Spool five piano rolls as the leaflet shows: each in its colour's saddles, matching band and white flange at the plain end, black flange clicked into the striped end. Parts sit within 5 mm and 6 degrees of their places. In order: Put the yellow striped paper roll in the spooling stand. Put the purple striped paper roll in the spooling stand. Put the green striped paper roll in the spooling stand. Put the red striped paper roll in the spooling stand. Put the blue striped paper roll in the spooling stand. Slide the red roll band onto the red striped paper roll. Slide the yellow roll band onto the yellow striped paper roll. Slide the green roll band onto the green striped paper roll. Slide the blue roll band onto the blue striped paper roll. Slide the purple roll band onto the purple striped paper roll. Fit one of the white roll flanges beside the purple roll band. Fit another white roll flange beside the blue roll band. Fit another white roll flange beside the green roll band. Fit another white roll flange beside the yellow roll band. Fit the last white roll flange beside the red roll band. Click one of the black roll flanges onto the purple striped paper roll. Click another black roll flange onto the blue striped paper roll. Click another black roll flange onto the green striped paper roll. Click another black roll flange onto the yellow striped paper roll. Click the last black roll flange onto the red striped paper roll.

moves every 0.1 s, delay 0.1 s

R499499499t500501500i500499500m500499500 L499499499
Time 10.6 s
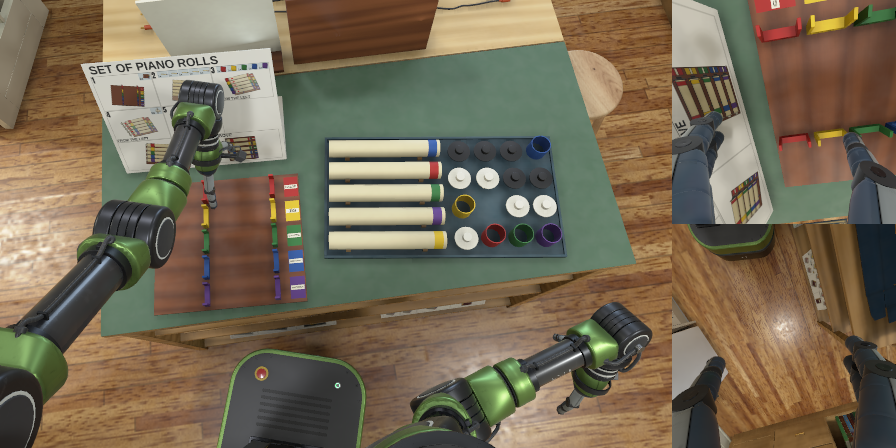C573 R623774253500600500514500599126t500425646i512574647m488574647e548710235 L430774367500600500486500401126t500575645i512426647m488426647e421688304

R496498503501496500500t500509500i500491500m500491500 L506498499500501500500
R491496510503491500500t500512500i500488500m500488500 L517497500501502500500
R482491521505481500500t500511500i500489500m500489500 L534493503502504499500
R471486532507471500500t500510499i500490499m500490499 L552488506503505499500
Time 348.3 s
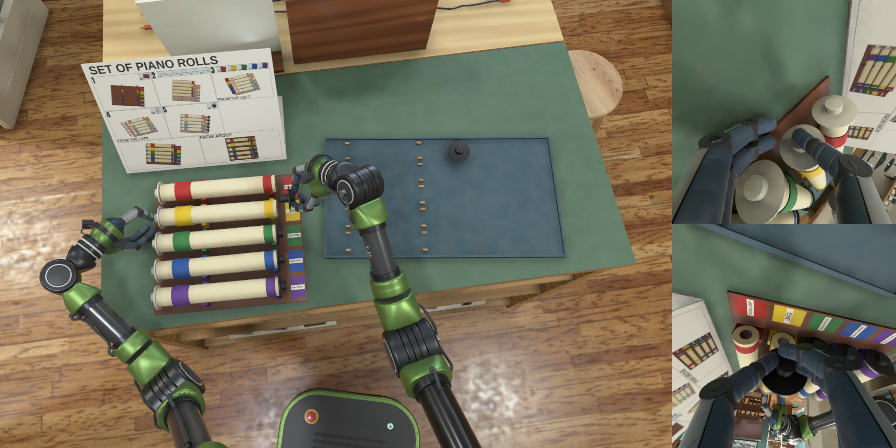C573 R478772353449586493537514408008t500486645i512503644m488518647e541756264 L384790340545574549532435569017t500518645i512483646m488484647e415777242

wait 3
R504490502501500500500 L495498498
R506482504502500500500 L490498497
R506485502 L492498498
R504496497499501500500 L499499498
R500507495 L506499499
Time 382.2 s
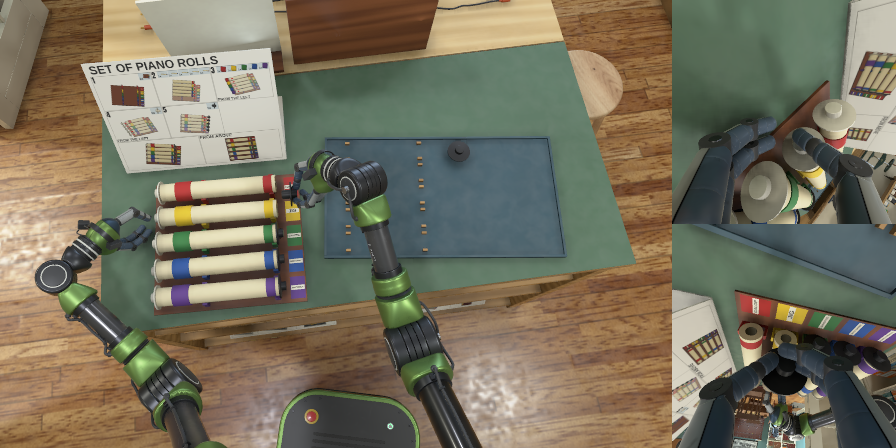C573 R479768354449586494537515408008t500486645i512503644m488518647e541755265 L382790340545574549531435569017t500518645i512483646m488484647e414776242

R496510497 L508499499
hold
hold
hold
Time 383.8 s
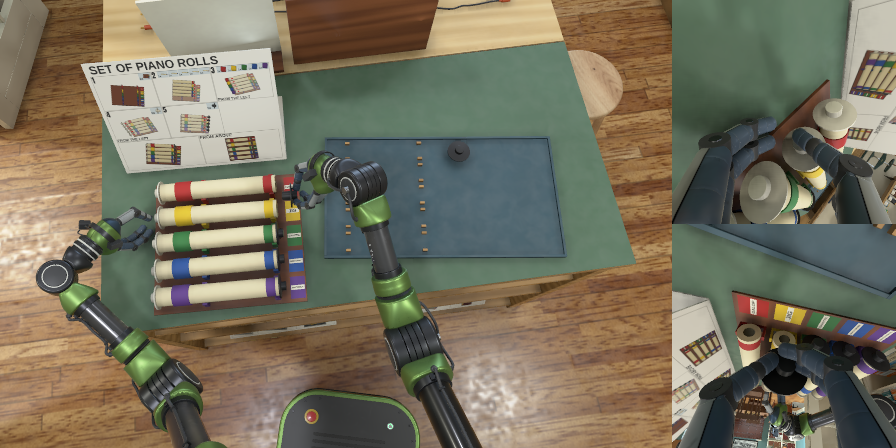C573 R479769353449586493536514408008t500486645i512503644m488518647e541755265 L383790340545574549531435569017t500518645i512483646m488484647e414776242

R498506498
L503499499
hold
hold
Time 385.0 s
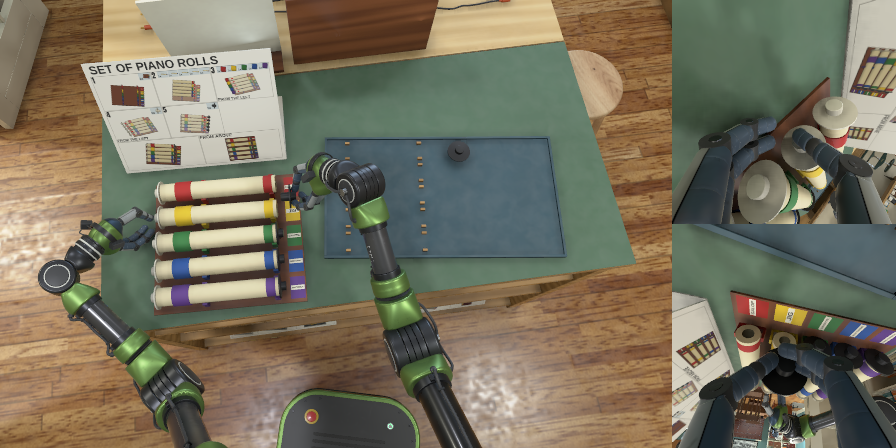C573 R479769354449586494536515408008t500485645i512503644m488518647e541755265 L383790340545574549532435569017t500518645i512483646m488484647e414777242

R500507495 L506499499
R496511495 L509499500
R496510496 L508499500
hold
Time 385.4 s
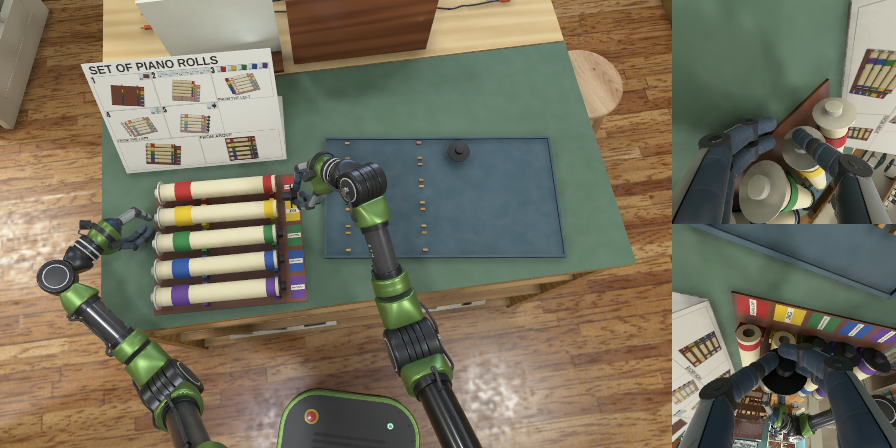C573 R479770353449586493536514408008t500485645i512503644m488518647e541755264 L383790340545574549531435569017t500518645i512483646m488484647e415777242

hold
hold
hold
hold
hold
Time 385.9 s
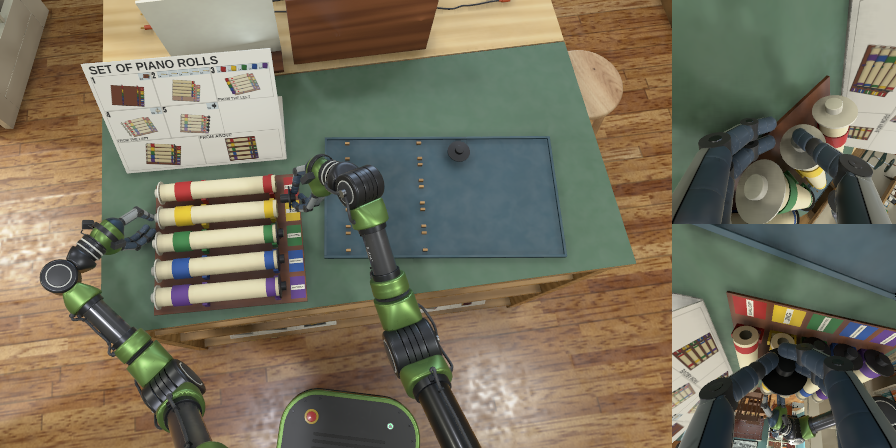C573 R478772353449586493537514408008t500485645i512503644m488518647e541756264 L384790340545574549531435569017t500518645i512483646m488484647e415777242

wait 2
R503490502501500500500 L494498498
R506483505502499500500 L490498497
R506486502501500500500 L492498498
R504496497499500500500 L499499498
R500506495 L506499499
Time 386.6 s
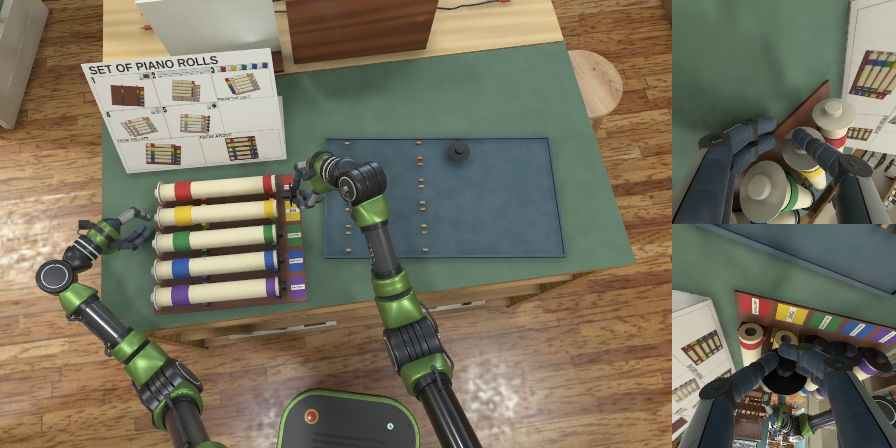C573 R479768354449586494537515408008t500485645i512503644m488518647e541754265 L382790340545574549532435569017t500518645i512483646m488484647e414776242

R496511495 L509499499
R496510497 L508499500
hold
hold
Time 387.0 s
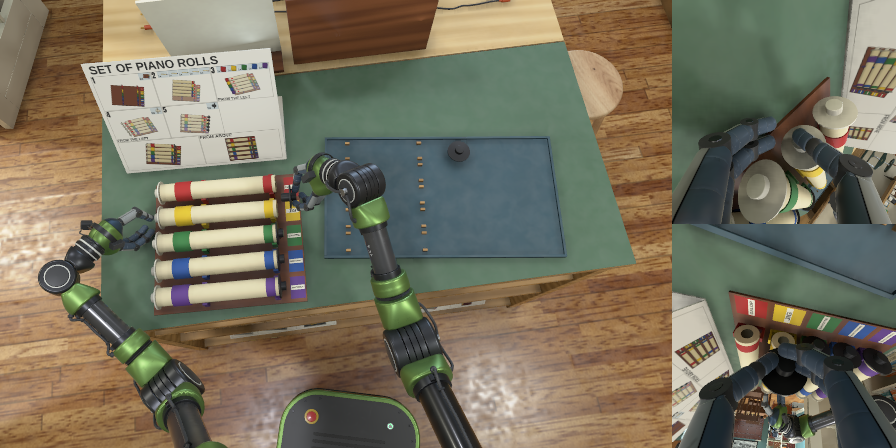C573 R479771353449586493537514408008t500485645i512503644m488518647e541756264 L384790340545574549531435569017t500518645i512483646m488484647e415777242

L502498499
hold
hold
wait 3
R503490502501500500500 L494499498
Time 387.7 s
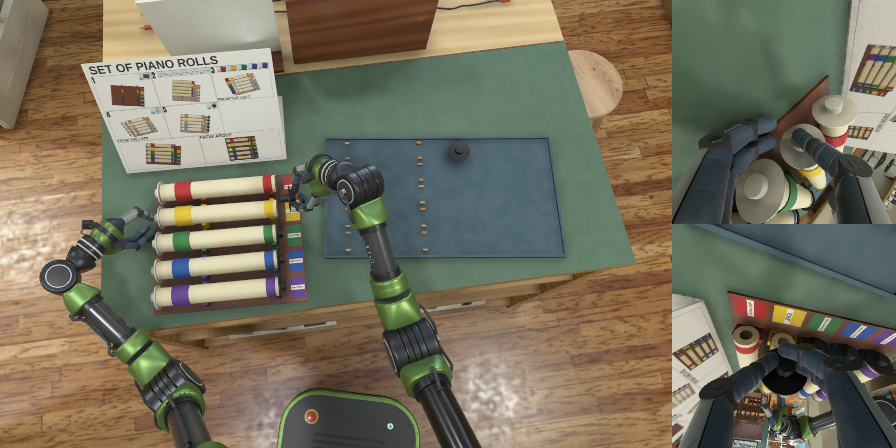C573 R478772353449586493537514408008t500485645i512503644m488518647e541756264 L384790340545574549531435569017t500518645i512483646m488484647e415777242

R506483504502500501500 L490499498
R506486502 L492499498
R504496497499500500500 L500499499
R500506494 L506499499
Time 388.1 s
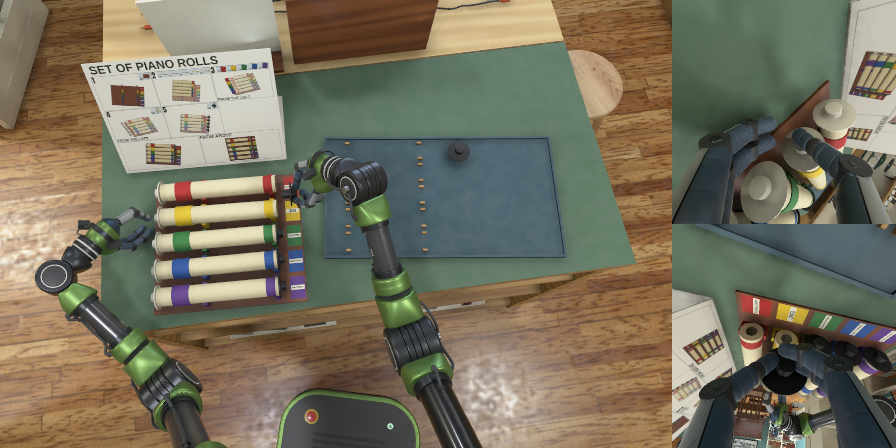C573 R479768354449586494537515408008t500485645i512503644m488518647e541755265 L382790340545574549531435569017t500518645i512483646m488484647e414776242

R496511495 L509498499
R496510496 L508499499
hold
hold
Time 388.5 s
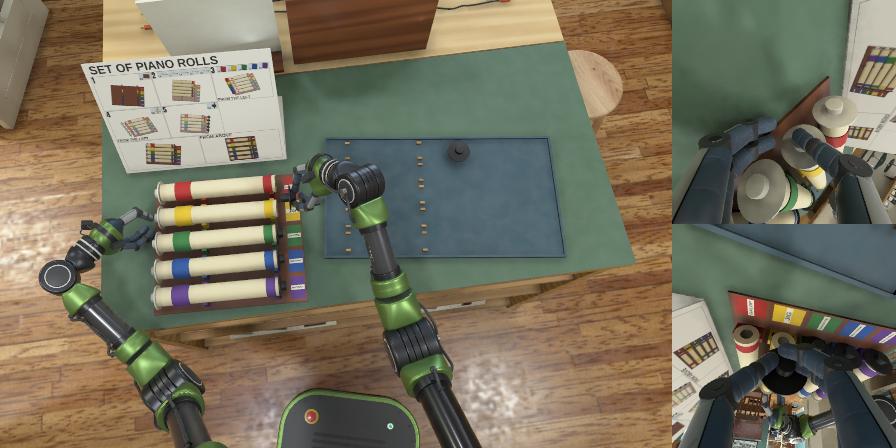C573 R478771353449586492537514408008t500485645i512503644m488518647e541755264 L384790340545574549531435569017t500518645i512483646m488484647e415777242

hold
L501498499
R501499499
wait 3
R503490502502500500500 L495499499
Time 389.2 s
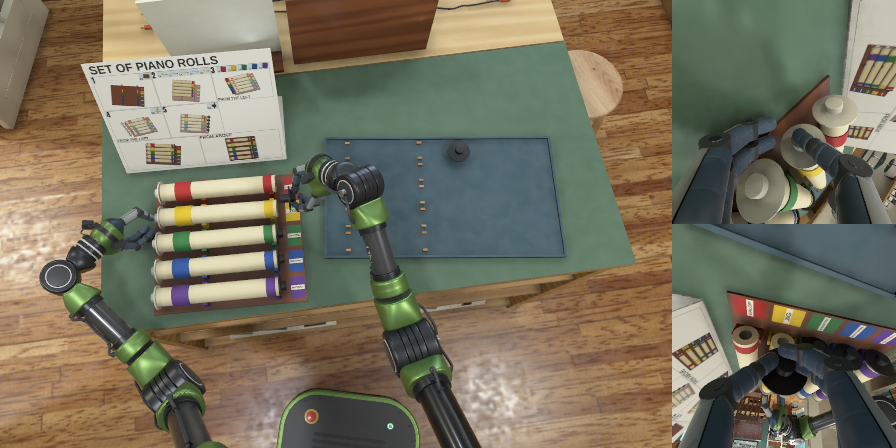C573 R478772353449586492537514408008t500485645i512503644m488518647e541756264 L384790340545574549531435569017t500518645i512483646m488484647e415777242

R506482504503500501500 L490499498
R506486502501500500500 L492499498
R504496497499501500500 L499499499
R500507495 L506499500
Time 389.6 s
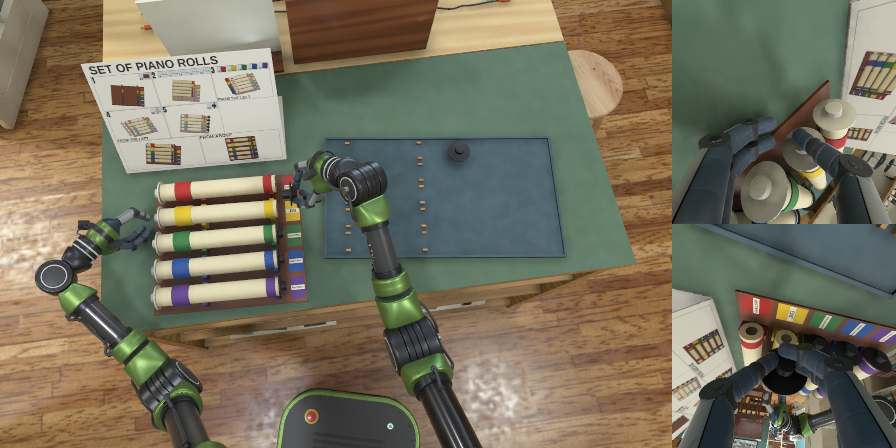C573 R479768354449586494537515408008t500485645i512503644m488518647e541755265 L382790340545574549531435569017t500518645i512483646m488484647e414776242

R496512495 L509498500
R496510497 L508498500
hold
L503499499
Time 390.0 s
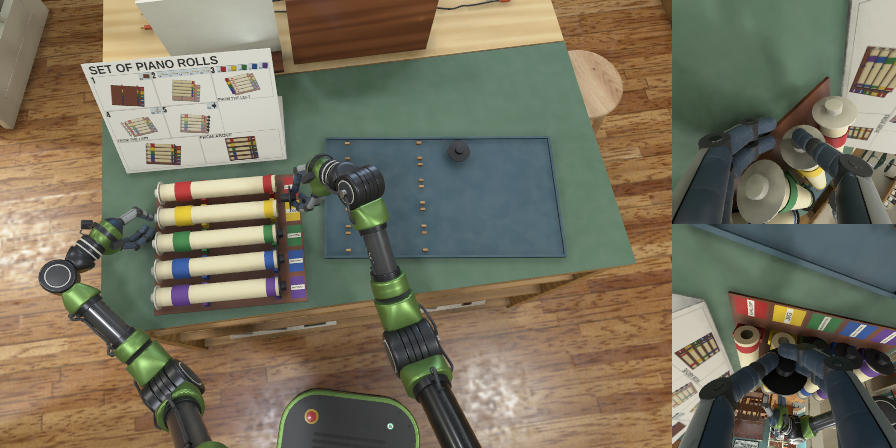C573 R478771353449586493536514408008t500485645i512503644m488518647e541756264 L384790340545574549531435569017t500518645i512483646m488484647e415777242

hold
hold
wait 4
R503490501501499500500 L494498498
R505483503502499501500 L490498498
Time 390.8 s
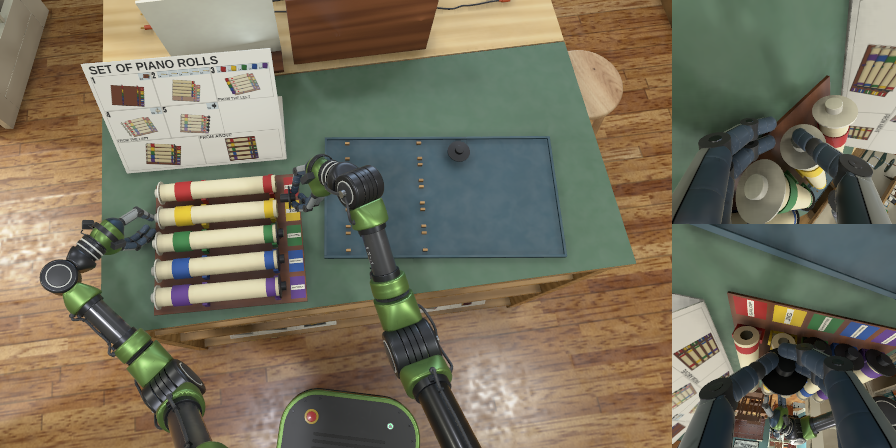C573 R478772353449586493536514408008t500485645i512503644m488518647e541756264 L384790340545574549531435569017t500518645i512483646m488484647e415777242

R506486501501499500500 L492498498
R504496497499500500500 L500499499
R500506495 L506499499
R497511496 L509499500
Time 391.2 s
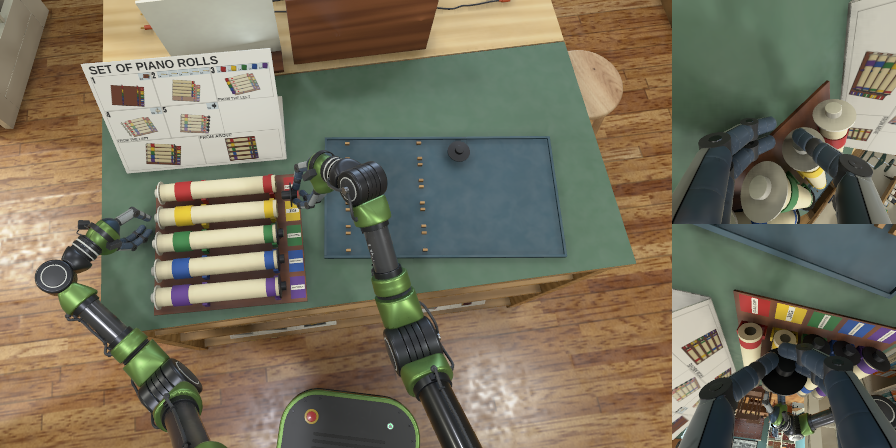C573 R479769353449586493536514408008t500485645i512503644m488518647e541755265 L382790340545574549531435569017t500518645i512483646m488484647e414776242

R496510497 L508499499
hold
hold
hold
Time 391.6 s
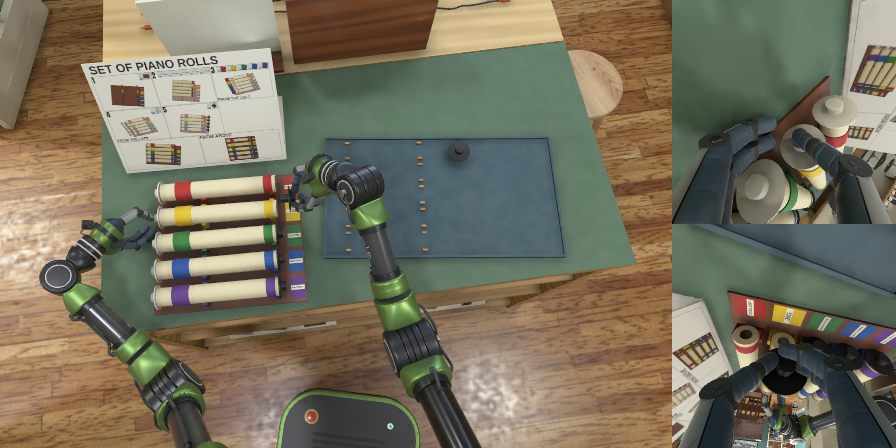C573 R478772353449586493536514408008t500485645i512503644m488518647e541756264 L384790340545574549531435569017t500518645i512483646m488484647e415777242

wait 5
R504490502501500500500 L494498499
R506483504502499500500 L490498498
R506485502501500500500 L492498499
R504496497499500500500 L500499499
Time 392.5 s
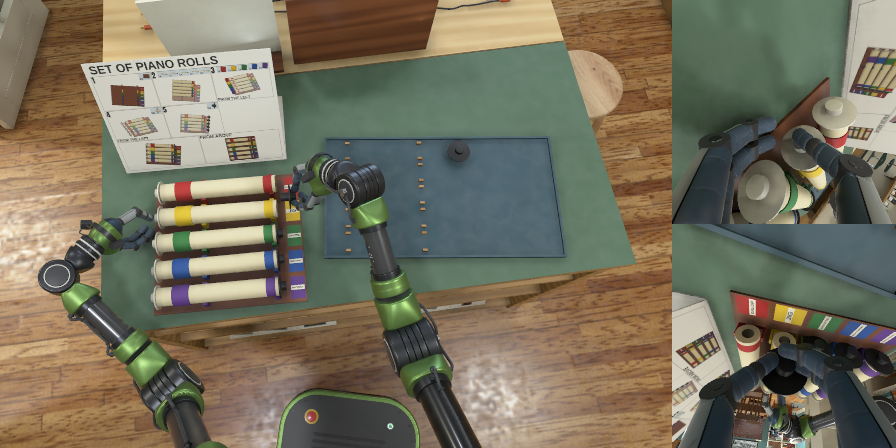C573 R479769354449586494537515408008t500485645i512503644m488518647e541755265 L383790340545574549532435569017t500518645i512483646m488484647e414777242

R500506495 L506499499
R497512495 L509499500
R496510497 L508499499
hold
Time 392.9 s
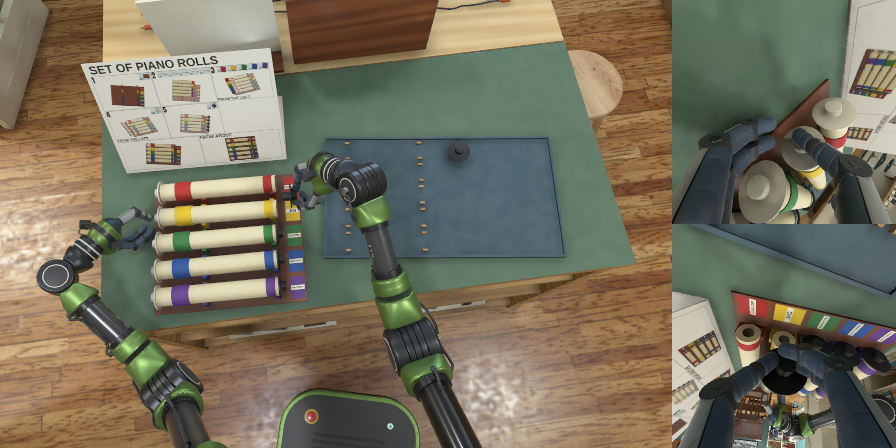C573 R479770353449586493537514408008t500485645i512503644m488518647e541755264 L383790340545574549531435569017t500518645i512483646m488484647e414777242

hold
hold
hold
hold
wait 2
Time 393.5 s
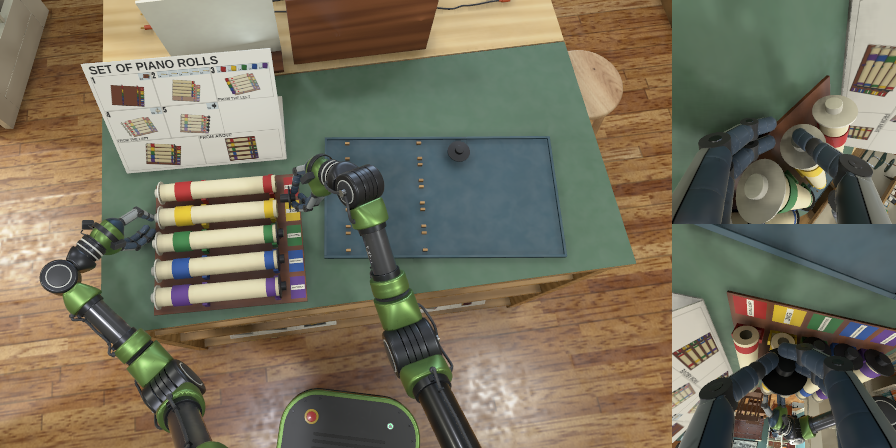C573 R478772353449586493537514408008t500485645i512503644m488518647e541756264 L384790340545574549531435569017t500518645i512483646m488484647e415777242

hold
R504490502501500500500 L494498499
R506483504502500500500 L490498498
R506486502 L492498498
R504496497499500500500 L500499499
R500506494 L506499499
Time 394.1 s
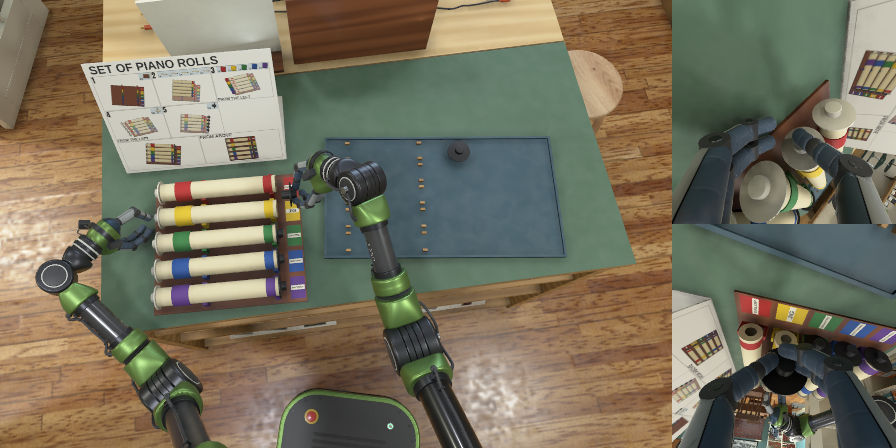C573 R479768354449586494537515408008t500485645i512503644m488518647e541755265 L382790340545574549532435569017t500518645i512483646m488484647e414776242

R497511495 L509499500
R496510497 L508499499
hold
hold
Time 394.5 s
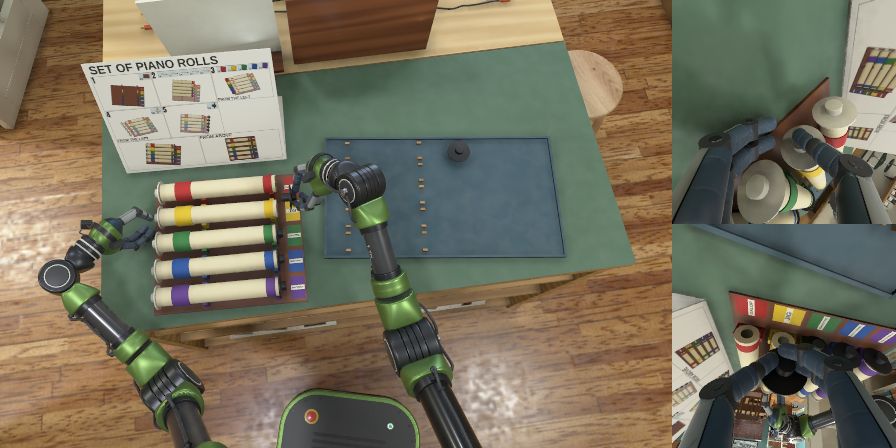C573 R479771353449586493537514408008t500485645i512503644m488518647e541756264 L384790340545574549531435569017t500518645i512483646m488484647e415777242

hold
hold
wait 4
R504490501502500500500 L494499499
R506483504 L490499498
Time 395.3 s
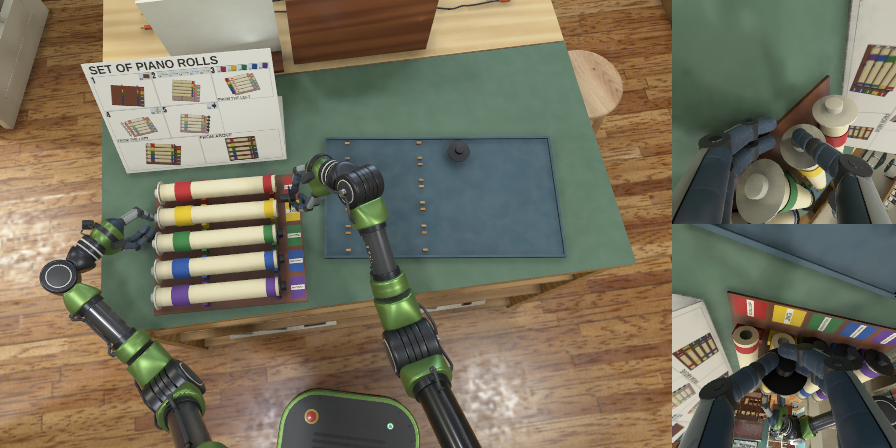C573 R478771353449586493537514408008t500485645i512503644m488518647e541756264 L384790340545574549531435569017t500518645i512483646m488484647e415777242

R506486502 L492498498
R504496497499500500500 L500498499
R500507495 L506499499
R496511495 L509499500
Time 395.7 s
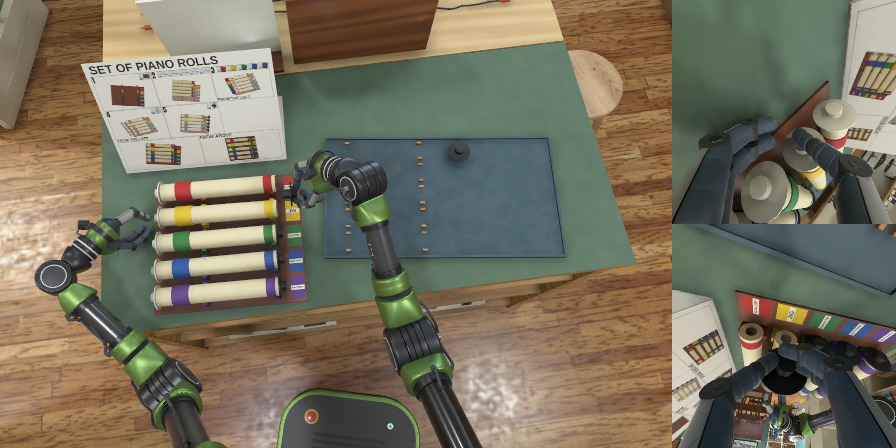C573 R480768354449586494537515408008t500485645i512503644m488518647e541755265 L382790340545574549531435569017t500518645i512483646m488484647e414776242

R496510496 L508499499
hold
hold
hold
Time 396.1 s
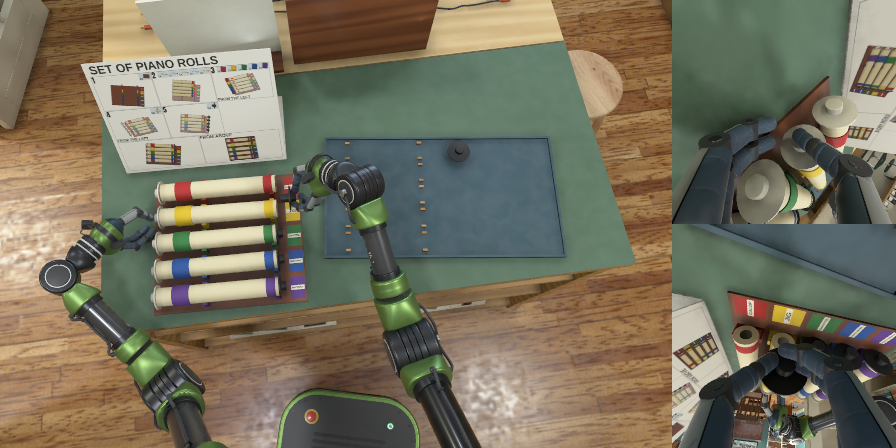C573 R478771353449586493537514408008t500485645i512503644m488518647e541756264 L384790340545574549531435569017t500518645i512483646m488484647e415777242

hold
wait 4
R503489502501500500500 L495498499
R506482505502499501500 L490498498
R506486502501500501500 L492498498
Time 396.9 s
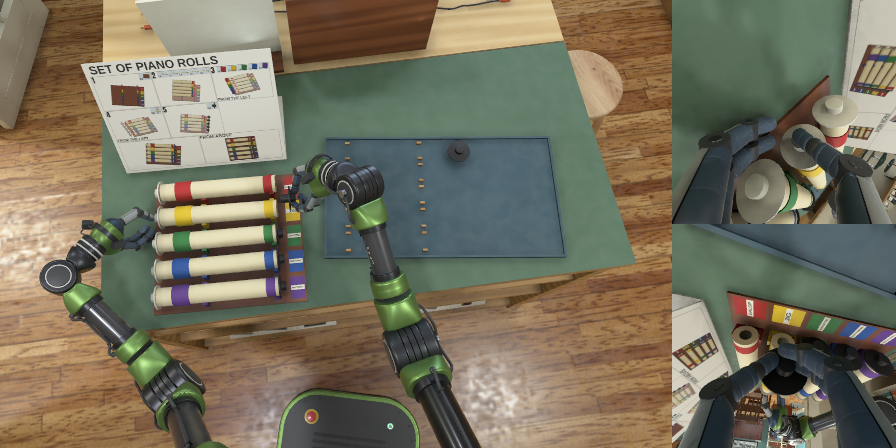C573 R478771353449586493537514408008t500485645i512503644m488518647e541756264 L384790340545574549531435569017t500518645i512483646m488484647e415777242

R504497497499500500500 L499499499
R499507495 L506499500
R496511496 L509499500499500500500
R496510497 L508499499
